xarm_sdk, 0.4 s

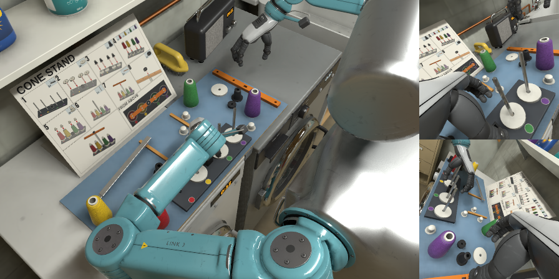R 480 -294 179, -1 0 -100, 56 83 0, 65, tips 15 7 125, 22 87 126, 4 87 125. L 423 -16 89, -11 -28 -95, -93 36 0, 66, tips 15 -6 124, 21 -87 126, 4 -87 125. Base. Camera 64 435 859, 38 -47 -79, -78 -62 0
right.set_servo_cartesian([480.2, -294.3, 179.3, -179.8, -0.4, 146.2])
right.set_gripper_position(578)
right.move_thumb(15.3, 6.6, 124.8)
right.move_index(21.6, 86.7, 125.6)
right.move_middle(3.8, 87.0, 125.5)
left.set_servo_cartesian([423.0, -16.4, 89.2, 179.9, -17.4, -111.3])
left.set_gripper_position(581)
left.move_thumb(15.2, -6.5, 124.4)
left.move_index(21.3, -87.1, 125.6)
left.move_middle(4.1, -87.2, 125.3)
base.move(0.0, 0.0, 0.0)

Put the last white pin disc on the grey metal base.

right.set_servo_cartesian([538.2, -273.1, 119.6, -179.8, 0.2, 148.8])
right.set_gripper_position(583)
right.move_thumb(15.4, 6.3, 124.7)
right.move_index(21.5, 86.9, 125.6)
right.move_middle(3.8, 87.2, 125.5)
left.set_servo_cartesian([428.3, 53.7, 155.7, 180.8, -14.2, -117.5])
left.set_gripper_position(584)
left.move_thumb(15.3, -6.6, 124.3)
left.move_index(21.3, -87.3, 125.6)
left.move_middle(4.2, -87.8, 125.3)
